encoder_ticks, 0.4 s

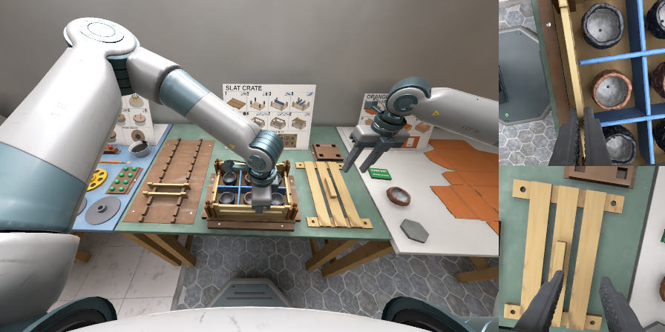R joints 89 66 -85 118 -89 94 -126, 511 -371 138, 0 0 -100, -3 -100 0, 50. L joints 106 7 -112 126 -89 65 24, 389 -33 80, 0 0 -100, 100 -3 0, 7. Torso joints 685. Base. Head 0 49. Camera 133 -2 584, 66 0 -75, 0 -100 0
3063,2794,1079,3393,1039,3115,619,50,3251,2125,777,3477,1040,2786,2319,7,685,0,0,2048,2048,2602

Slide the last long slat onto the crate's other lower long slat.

3063,2794,1079,3394,1040,3115,620,50,3250,2125,776,3477,1040,2786,2319,22,686,0,0,2048,2048,2602
